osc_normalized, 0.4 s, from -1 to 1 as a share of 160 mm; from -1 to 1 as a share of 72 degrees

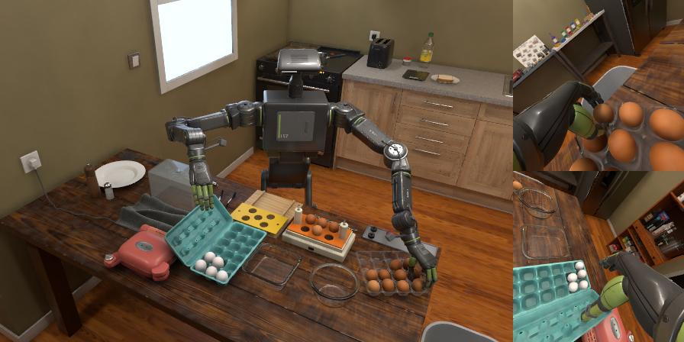R 523 -351 1056, 0 1 -100, 96 30 0, 96, tips 15 -12 123, 21 106 124, 4 106 125, -13 107 122, -28 104 102. L 699 417 817, 22 -1 -98, -78 -60 -17, 37, tips 15 -20 125, 24 -73 125, 6 -72 126, -10 -40 66, -22 -39 59. Base. Camera 1745 -165 1910, -86 0 -52, -1 100 1

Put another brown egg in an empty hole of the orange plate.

[0.000, 0.000, 0.000, 0.000, 0.000, 0.000, -1.00, 0.000, 0.000, 0.000, 0.000, 0.000, 0.000, 0.000, 0.000, 0.000, 0.000, 0.000, 0.000, 0.000, 0.000, 0.000, 0.000, 0.000, 0.000, 0.000, 0.000, 0.000, 0.59, 0.007, -0.055, -0.013, -0.007, 0.037, -0.006, 0.000, 0.036, -0.012, 0.000, 0.000, -0.028, 0.003, 0.002, -0.015, 0.000, 0.000, 0.000]
